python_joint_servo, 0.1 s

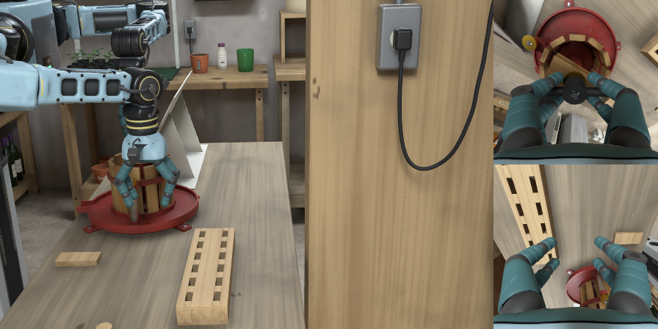R joints 69 87 -82 126 81 -80 -133, 363 -340 170, 0 0 -100, -99 13 0, 53, tips 18 -35 131, 19 34 131, -19 35 131, -19 -34 131. L joints 91 13 -95 115 89 -85 -140, 314 -34 213, 0 0 -100, 47 -88 0, 33, tips 19 24 131, 19 -25 131, -19 -25 130, -19 27 131. Torso joints 750. Base. Camera 492 -1395 596, 6 94 -33, 100 -7 -3
right.servo_j([1.203, 1.510, -1.427, 2.194, 1.421, -1.403, -2.319])
right.gripper.move(0.053)
right.move_thumb(0.018, -0.035, 0.131)
right.move_index(0.019, 0.034, 0.131)
right.move_middle(-0.019, 0.035, 0.131)
right.move_ring(-0.019, -0.034, 0.131)
left.servo_j([1.592, 0.224, -1.665, 1.999, 1.545, -1.483, -2.451])
left.gripper.move(0.033)
left.move_thumb(0.019, 0.024, 0.131)
left.move_index(0.019, -0.025, 0.131)
left.move_middle(-0.019, -0.025, 0.130)
left.move_ring(-0.019, 0.027, 0.131)
torso.move(0.750)
base.move(0.000, 0.000, 0.000)

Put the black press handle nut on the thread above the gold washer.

right.servo_j([1.203, 1.511, -1.427, 2.195, 1.421, -1.403, -2.318])
right.move_middle(-0.019, 0.036, 0.131)
left.servo_j([1.592, 0.224, -1.665, 2.001, 1.545, -1.482, -2.450])
left.gripper.move(0.036)
left.move_thumb(0.019, 0.027, 0.131)
left.move_index(0.019, -0.026, 0.131)
left.move_middle(-0.019, -0.026, 0.131)
left.move_ring(-0.019, 0.026, 0.131)
